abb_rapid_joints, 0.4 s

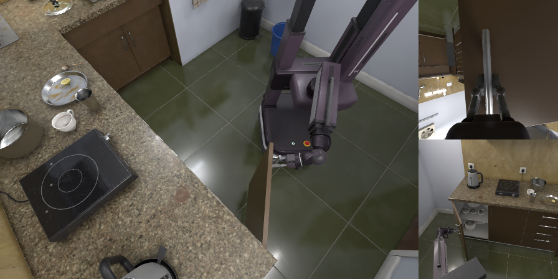R joints 18 3 9 -61 -75 82, 515 -322 217, -2 -89 -46, 100 -2 0, 11. Torso joints 274. Camera 873 -586 1171, -46 -5 -89, -3 100 -4
MoveAbsJ [17.7,2.6,8.7,-61.4,-75.3,82.2], vmax, fine, tool0;
g_MoveTo 11.0;
Set_torso [273.6];

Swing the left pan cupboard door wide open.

MoveAbsJ [5.9,15.2,21.2,-62.3,-88.2,89.1], vmax, fine, tool0;
g_MoveTo 0.3;
